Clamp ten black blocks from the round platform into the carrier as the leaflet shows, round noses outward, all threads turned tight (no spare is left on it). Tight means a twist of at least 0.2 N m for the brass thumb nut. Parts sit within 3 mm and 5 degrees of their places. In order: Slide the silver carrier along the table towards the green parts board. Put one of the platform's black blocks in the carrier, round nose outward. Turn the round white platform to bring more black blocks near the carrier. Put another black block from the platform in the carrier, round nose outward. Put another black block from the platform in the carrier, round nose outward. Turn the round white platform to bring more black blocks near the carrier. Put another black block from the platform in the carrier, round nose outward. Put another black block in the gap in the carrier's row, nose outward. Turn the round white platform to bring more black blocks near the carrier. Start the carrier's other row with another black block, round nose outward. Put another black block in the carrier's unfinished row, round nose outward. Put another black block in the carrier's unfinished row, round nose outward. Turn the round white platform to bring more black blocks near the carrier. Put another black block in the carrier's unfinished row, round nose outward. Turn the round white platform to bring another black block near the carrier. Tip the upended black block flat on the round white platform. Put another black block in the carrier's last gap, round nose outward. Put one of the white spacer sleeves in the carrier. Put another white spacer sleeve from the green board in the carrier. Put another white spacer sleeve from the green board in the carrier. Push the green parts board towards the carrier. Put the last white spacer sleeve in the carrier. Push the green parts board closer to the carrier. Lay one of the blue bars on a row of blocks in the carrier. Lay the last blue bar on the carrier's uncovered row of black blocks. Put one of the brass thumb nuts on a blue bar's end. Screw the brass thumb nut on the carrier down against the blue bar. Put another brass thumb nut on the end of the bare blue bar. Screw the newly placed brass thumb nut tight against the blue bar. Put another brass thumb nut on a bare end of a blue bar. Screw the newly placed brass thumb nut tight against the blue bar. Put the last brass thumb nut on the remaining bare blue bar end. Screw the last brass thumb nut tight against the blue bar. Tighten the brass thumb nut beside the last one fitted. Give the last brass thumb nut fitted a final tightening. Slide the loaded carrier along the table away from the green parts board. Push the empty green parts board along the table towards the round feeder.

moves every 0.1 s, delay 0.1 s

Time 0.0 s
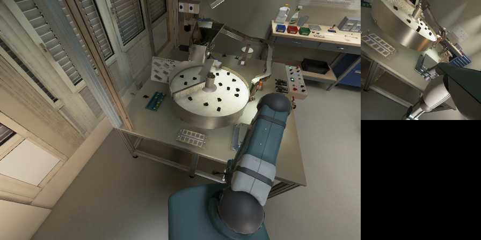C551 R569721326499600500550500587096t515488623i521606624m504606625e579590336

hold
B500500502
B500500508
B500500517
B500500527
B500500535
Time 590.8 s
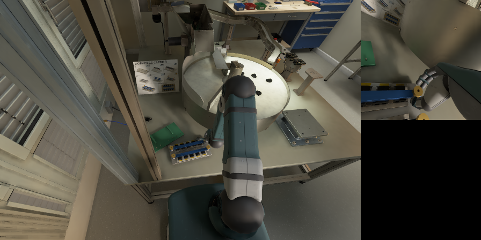C551 R542715378480598508536500593031t515523624i524569625m506570625e545576341

R498498500497482487500
R497499501497478484500
R497500500498477484500
R497500500499477484500
R497500499500478484500
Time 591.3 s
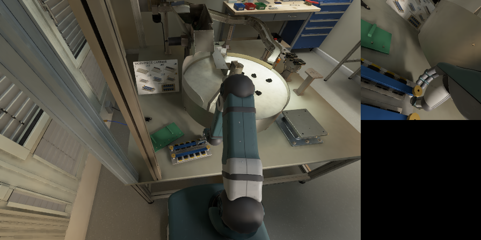C551 R542714378503600501502499600031t515523624i524569625m506570625e543574340

R496500499502478484500
R496500498503479485500
R498500499502487490500
hold
hold
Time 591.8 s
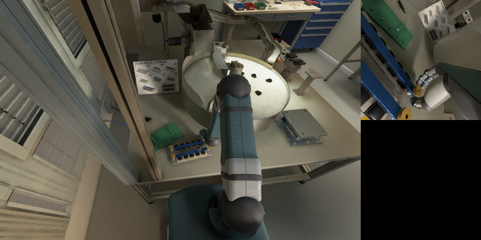C551 R542714377525597508470500595031t515523624i524569625m506570625e541574340

R499500500500500500500
Rt500504500i500495500m501495500
R500501501t500510500i500489500m501489500
hold
R500500501t500509501i500495500m500496500
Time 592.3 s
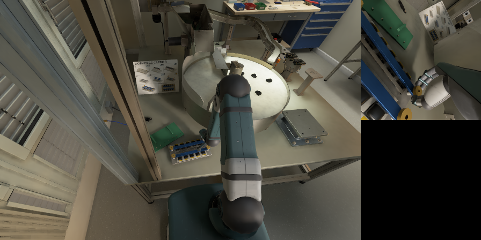C551 R541715378525597508470500595020t515528624i524563626m507563625e540575341

Rt501505499i499498499m499498499
Rt502520493i498491496m499492495
R500500500t504532485i497484493m499485492
Rt504534484i497483493m499483492
Rt504536484i497481493m499482492
Rt504535484
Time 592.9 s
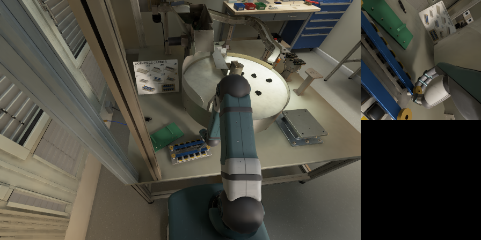C551 R541715378525597508470500595016t515531624i523562625m506562625e540575341

hold
Rt504536483
R501499501499504503500
R501499501498508506500
R501499501498510507500
R502499501499511508500
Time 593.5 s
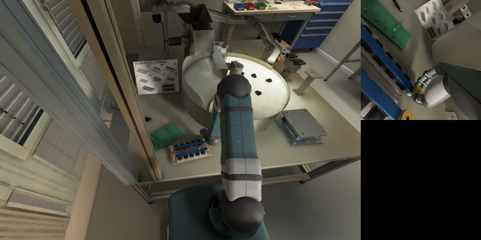C551 R541714378520598504477500597016t514530624i524561625m506561625e541574340

R502499501499511508500t506535484i497483493
R502499501499511507500t506534485i497484494m499484492
R503499501499510507500t507533485
R502499501500510507500t508532486i497485494
R502499501500508506500t509531487m499485493
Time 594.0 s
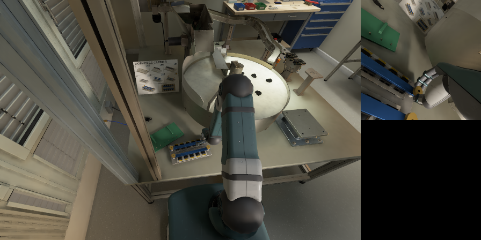C551 R541714378507600500496500600015t511530624i524560625m506561625e542574340

R502499500500506504500i497486494
R502499500500504503500t510530488i496487495
R502499500500504502500
R502499500500504502500t511529488m499486494
R502499500500504502500t512529488
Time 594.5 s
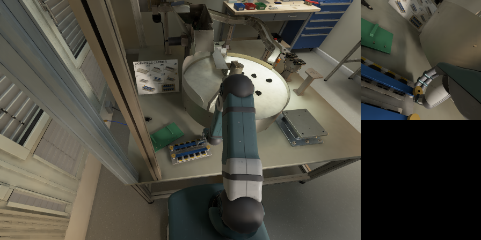C551 R542714378500600500506500600015t510530624i524560625m506561625e543574340

R501499500500504502500m499487494
R501499500500504502500
R501499500500504502500
R501499500500504503500
R501499500500504503500t513530488i498485494
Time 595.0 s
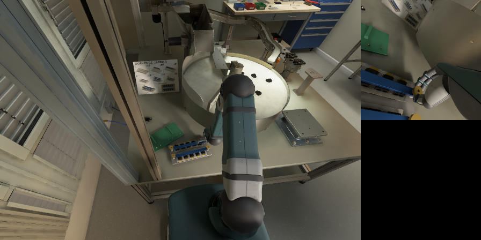C551 R542714378496600501512500599015t511530624i523561625m506561625e543574340

R501499500500504503500
R502500500501506504500
R502500500501509506500
R502499500501511507500t515529488
R502500500502511508500
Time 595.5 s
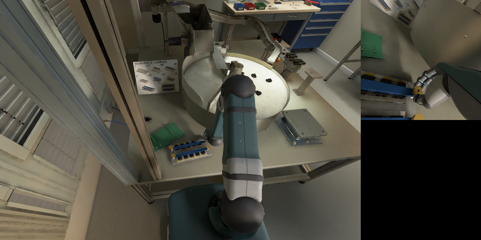C551 R542714378489599503523500597015t510531624i525560625m506561625e544575340

R502500499503511508500
R501500499502510507500
R501500500501507505500t517530487
Rt519530487i496485494m499485493
hold
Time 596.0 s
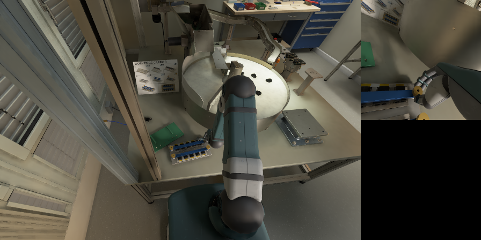C551 R542714378479597508537500593015t509531623i525560625m506562625e545576341

Rt520531486
R500500500500500500500
hold
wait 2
Rt515528489i497485494m499486494
R500500500500502501500t510513497i499493498m499493498
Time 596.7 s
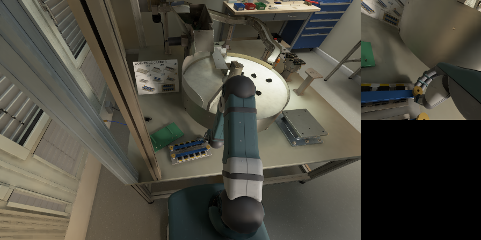C551 R542714378479597508537500593015t509531623i524560625m507562625e545576341

Rt500499500i500501500m500501500
Rt501497500i500503500m500502500
Rt501496500i500505500m500504500
R501500500t504493500i500509500m500508500
Rt507494501m500508500
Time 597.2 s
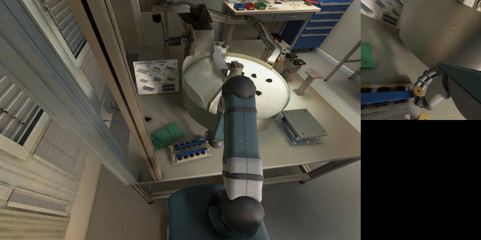C551 R542714378478597509538500593022t508527623i524564625m506565625e545576341

Rt506497501i500504500m500504500
Ri500501500
Rm500499500
R500496500t501499500i500502500m500501500
R500489500
R501486496500499499500
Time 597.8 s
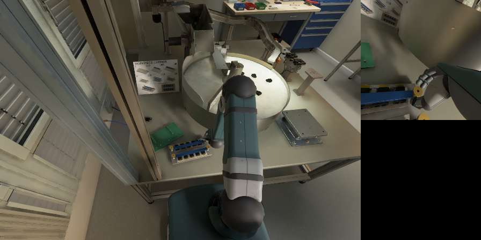C551 R542714378478597509538500592032t515523624i524570625m506571625e545575340

R502489491
R503494484499498498500
R505498475498496496500
R506501472498496495500
R506501476499497496500
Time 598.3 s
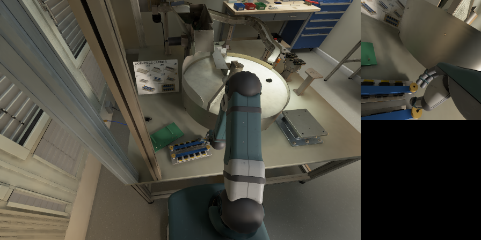C551 R543709371482598507535500594035t515522624i524572626m506572625e546570337

R504501485499498498500
R502500493
hold
R500500500500500500500
hold
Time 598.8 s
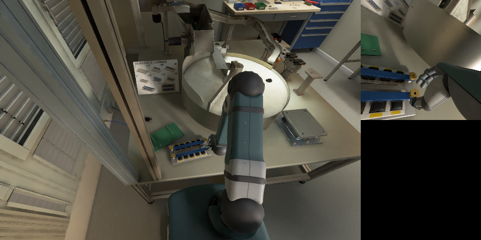C551 R545709364485599505532500595035t515522624i524572626m506572625e548570337

R500503501t500512500i500488500m500488500
R501508500
R501511500t500512500i500488500m500488500
R500511500t501509498i499495498m500496498
R500509500t501510497i499496498m500496498
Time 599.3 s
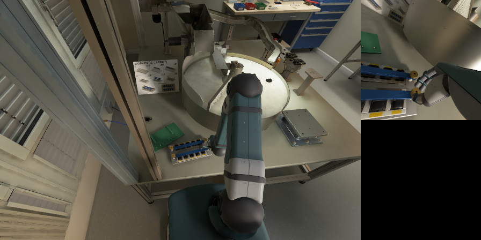C551 R545712364486599505532500595014t515531625i524560626m506561626e548573339

Rt501506498i499498499m500498499
Rm500497499
hold
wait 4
R502507499500501500500
R505507497500504501500
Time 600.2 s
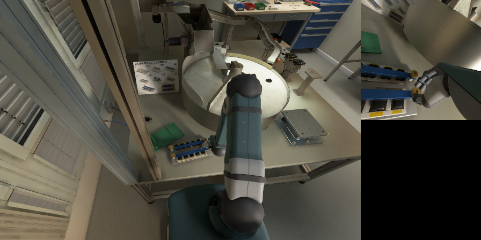C551 R545712364485599505532500595015t515531624i524561625m506562625e548573340

R509507495501506502500
R513507493501508503500
R517507491501510504500
R518503490501510504500i498491498
R518500490501509503500t500505499m500498500
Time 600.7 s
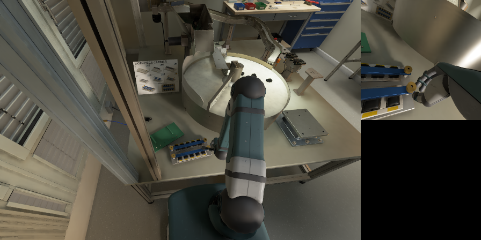C551 R551714361481598509545500589009t516536623i523560625m506559624e552576340

R519500492501509502500t500505499i500497499
R521500493501508501500t499495502i501501501m500501501
R515500495t500502500i500499500m500499500
Rt499496502i501502501m500501501
hold
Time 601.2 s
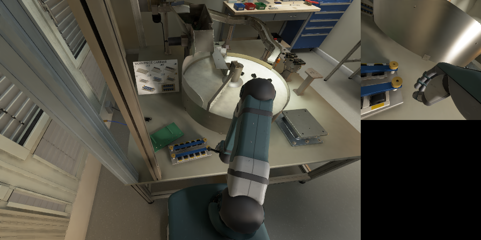C551 R559714358480597513555500583005t516537624i523557625m506558625e560577339

R500500500t499495501i501505501m500503501
R500492500t500485500i500516500m500515500
R500480500t500474500i500523500m500525500
R494474500500498500500t500465500i500534500m500529501
R486474499499496500500t500469500i500532500m500532500
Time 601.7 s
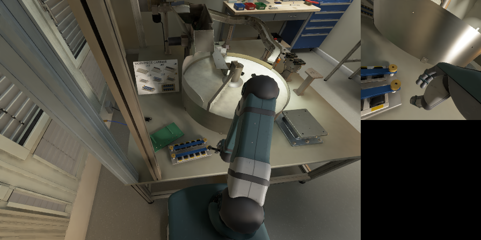C551 R559709358481597513555500583042t515518625i524575626m507576626e559573337

R474482500497492501500
R462492500495488501500t500489499
R452498499495485501500
R446500498495483501500i500501500
R443499498494482500500
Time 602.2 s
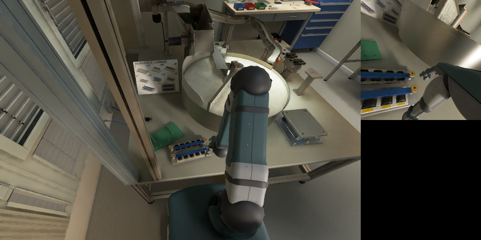C551 R541703357479598503538506592096t515491624i524602626m507603625e547563332

R442499499494482500500
R441499499494482500500
R440499499494483500500
R440499498494483499500
R440499498495483499500
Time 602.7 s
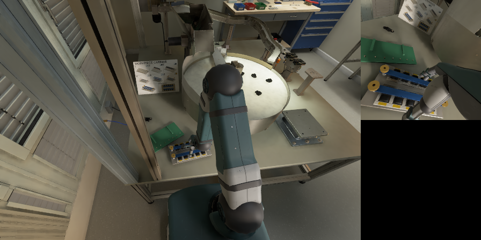C551 R512702356482597485507516598096t515491624i524603625m507603625e526559329

R440499498495483498500
R440499497495484498500
R445500497495487498500
R452502497496489498500
R466508498497492499500
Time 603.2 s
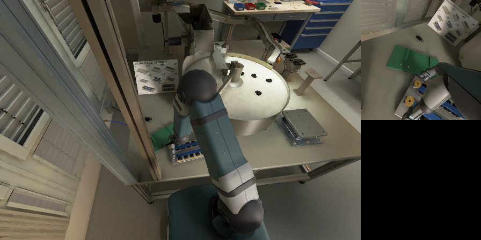C551 R484702355492596472481526595096t515491624i524603625m507603625e509559323

R481514499
R492513499500499500500
hold
hold
hold
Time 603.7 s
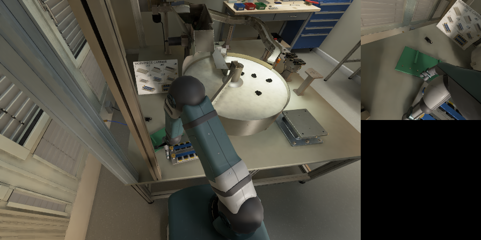C551 R477707354494595470476528593096t515491624i524603625m507603625e503564324

R500510500
R501520500500501501500
R501525501
R501524501500501501500
R502520500
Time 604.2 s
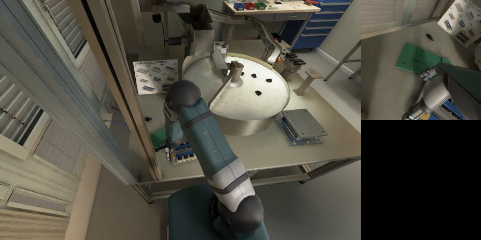C551 R477715354493595470476527593096t515491624i524603625m507603625e501570327

R503514501
R507507502501500500500
R510502503502501500500
R511501503503501501500
R511502503504502502500
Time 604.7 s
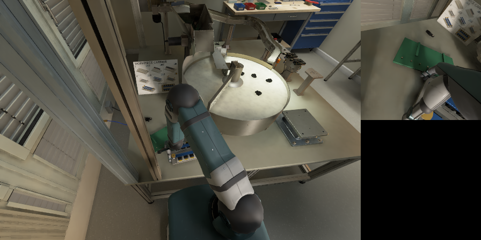C551 R480720355493596472477525594096t515491624i524603625m509603625e501576331

R512502503504502502500m497501500
R513501504504503502500m494501500
R515502504505504503500m492502500
R517503504506504503500
R518503505506504503500m490500499
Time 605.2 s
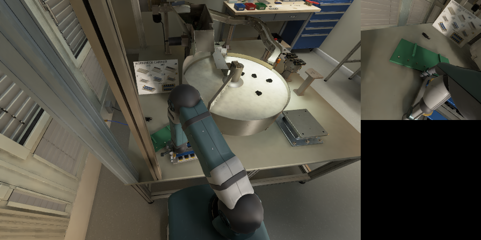C551 R482721356488597481478516596096t515491624i525603625m512604625e502578333

R519503505506504503500i499500500
R519503505506504503500m488498500
R520503504506504503500m488496500
R521503504506504502500m488495501
R522504504506504501500m489495501
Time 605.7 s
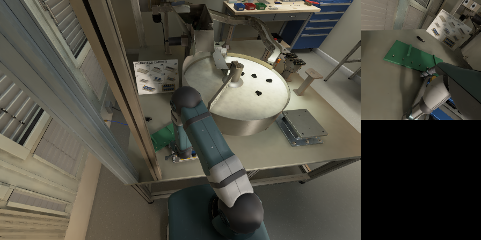C551 R486723357483598492479504598096t516490623i524603625m510607624e504582336

R525503505505503500500m489493501
R529503506504502498500
R534502507503502495500t493502500m488492500
R538501507502502494500t491502500m488492500
R539501508501503494500t488502500
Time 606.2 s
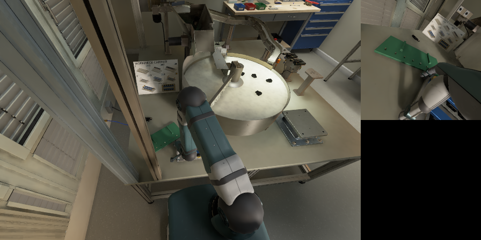C551 R495724360487599500479497598096t523490624i524603625m507605625e509585339

R539501507500504495500t487502500m491492501
R535501506500505496500t487502499
R529500504t486501499m493493501
R519500502500503498500t488501498
R512501501500502499500t488501498m494494501
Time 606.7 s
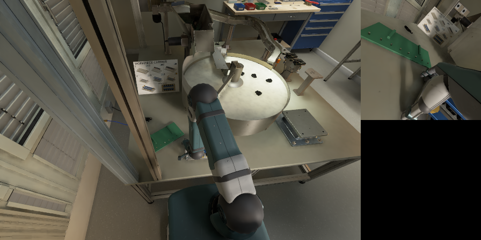C551 R509724362494600501482498598096t517492624i524603625m503602625e518584342

Rt489503499m495495501
Rt490505500
Rt492505500m496496500
Rt492504500m497497500
R505500500m498497500
R512500501500502499500t491503499m498498500
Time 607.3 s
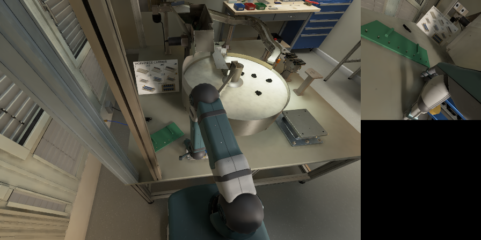C551 R510724363494600502483498598093t515494624i524603625m502602626e520584343

R520501501500503498500m499498500
R528501502500503497500t490502499m499498500
R534501502500503496500
R536500502500503495500t490500499m496498500
R537500501500503495500
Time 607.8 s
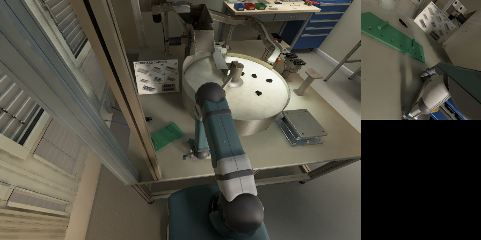C551 R519724363498600502486498599092t519496624i524603625m508603625e526584344

R537501501500503495500
R537500500500503495500t491499499m494497501
R537500500500503495500m493497501
R537500499500502494500
R538500498500502494500m492496501
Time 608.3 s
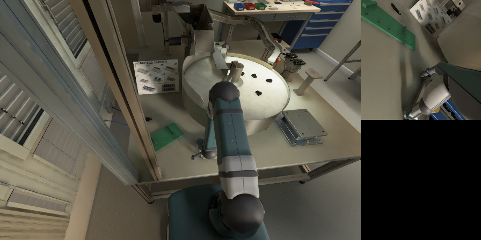C551 R535724364507600502489499599091t518497624i524603625m509604625e538584345

R539500498500503494500
R538500497500503494500m491495500
R539500496500502494500
R539500496500502493500m491494500
R540500496501502493500t493499499
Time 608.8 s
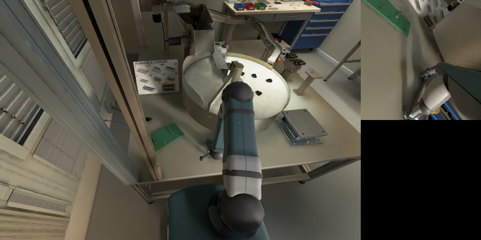C551 R550724362517598502491500600092t516497624i524603625m508605625e550584344

R539500495501502493500m492494501
R538499495500502493500
R533499496500502495500
R527499497500502496500
R513497497501500497500
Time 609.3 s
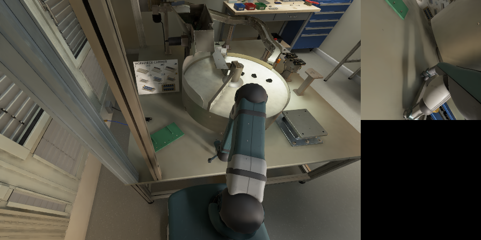C551 R565724360528596502491500600091t516497624i524603625m506603625e560585342

R501492499501498498500
R493483499500497500500
R490476500500497500500t497499500
R490477499500497500500t503495501m504503500
R491482500500497500500t505494501m506504499
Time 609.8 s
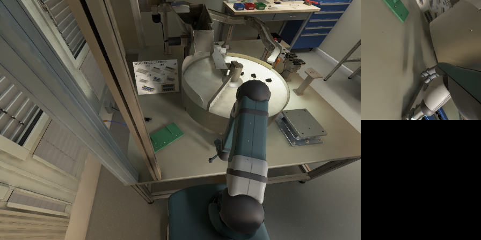C551 R563718360530595504486500599089t510496623i524603625m499599626e558579340

R494490500m506504499
Rm504502500
hold
R501500501m501501500
R499500501t500507501i500494501m500494500
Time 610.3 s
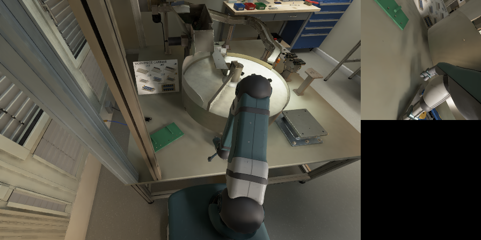C551 R561713360530595505484500599096t515490624i524603625m506603626e555573338

R491500505501499501500t500513501i500488501m500489500
R481500511503498502500t500512500i500489500m500488500
R470499518504497504500t500502500i500499500m500501500
R462499522505496505500t500509501i500498500m500495500
R458500524505495506500t500502500i500498500m500497500
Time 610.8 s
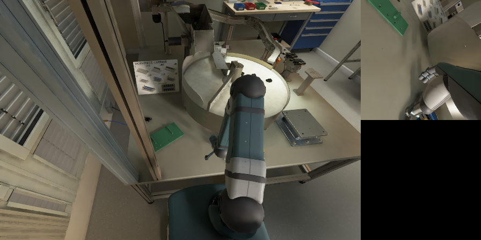C551 R554713364527596509481496598075t515502625i524592626m506593626e550574339

R456500524505495507500t500502499i500499499
R456500525505496507500i500499499
R456500525505496507500t500502500m500497500
R455499525505497508500t501518500i500491501m500490499
R455499525504497508500t500499500i500499500m500500499
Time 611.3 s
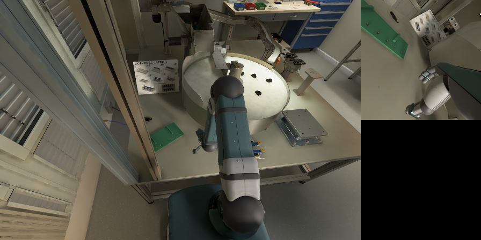C551 R532713378515597519475485596070t515505624i523591625m506589626e535577342

R456500525504498508500t500496500m500503500
R456500524504498509500
R457499524504498509500i500501500
R460500523503498508500
R468500518502499506500
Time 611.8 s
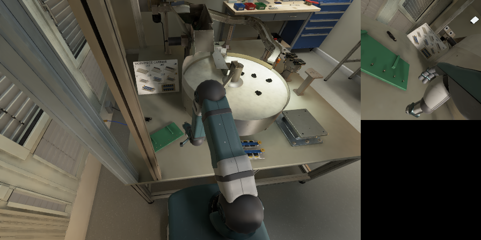C551 R509712392499596526474474593069t515505625i524589625m506589625e522581342

R478499512502499505500
R488499506
hold
hold
hold
